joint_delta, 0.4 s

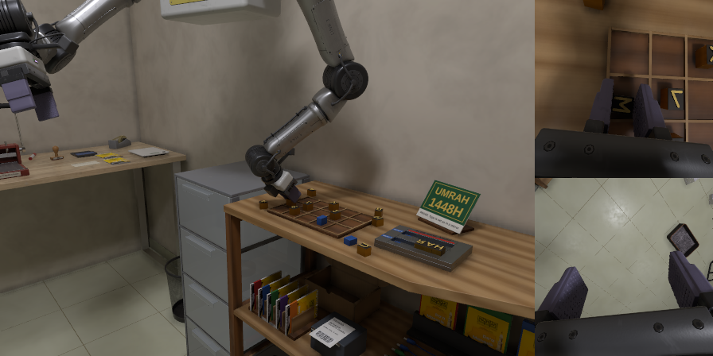R joints 46 21 -59 90 -120 82 -80, 517 -32 1203, 0 35 -94, 72 65 24, 94. L joints -32 17 -42 86 8 -91 23, -102 179 902, -65 25 -72, 36 93 0, 26. Torso joints 717. Camera 889 738 1260, -81 -53 -26, -55 84 0

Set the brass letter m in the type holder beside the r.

L491508500529499483504475
